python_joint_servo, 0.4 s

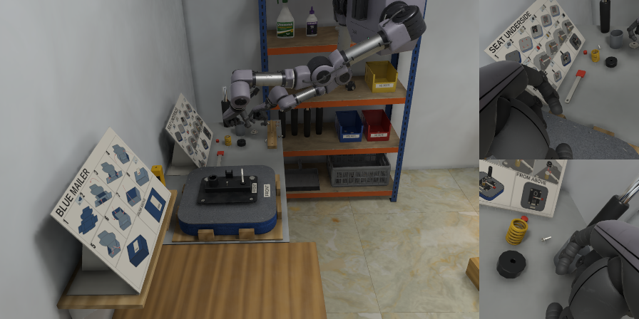R joints -5 4 80 -33 -51 75, 435 -379 118, 13 2 -99, 56 -82 6, 19, tips 15 23 109, 23 70 110, 5 43 74, -11 40 66, -27 37 59. L joints 58 -13 37 27 -88 -45, 627 23 340, -32 -5 -94, -44 89 10, 20, tips 16 -22 108, 23 -71 110, 5 -43 74, -11 -40 66, -27 -38 60. Torso joints 647. Base. Camera 1030 1536 1143, -21 -83 -52, -96 28 -7
right.servo_j([-0.092, 0.077, 1.404, -0.577, -0.896, 1.303])
right.gripper.move(0.019)
right.move_thumb(0.015, 0.023, 0.109)
right.move_index(0.023, 0.070, 0.110)
right.move_middle(0.005, 0.043, 0.074)
right.move_ring(-0.011, 0.040, 0.066)
right.move_little(-0.027, 0.037, 0.059)
left.servo_j([1.011, -0.233, 0.640, 0.479, -1.535, -0.789])
left.gripper.move(0.020)
left.move_thumb(0.016, -0.022, 0.108)
left.move_index(0.023, -0.071, 0.110)
left.move_middle(0.005, -0.043, 0.074)
left.move_ring(-0.011, -0.040, 0.066)
left.move_little(-0.027, -0.038, 0.060)
torso.move(0.647)
base.move(0.000, 0.000, 0.000)

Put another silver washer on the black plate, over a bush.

right.servo_j([-0.091, 0.074, 1.402, -0.583, -0.896, 1.305])
right.move_middle(0.005, 0.044, 0.073)
right.move_little(-0.027, 0.038, 0.059)
left.servo_j([1.006, -0.233, 0.649, 0.479, -1.537, -0.789])
left.move_index(0.023, -0.070, 0.109)
left.move_middle(0.005, -0.043, 0.075)
left.move_little(-0.027, -0.037, 0.059)
base.move(0.006, -0.034, -0.214)
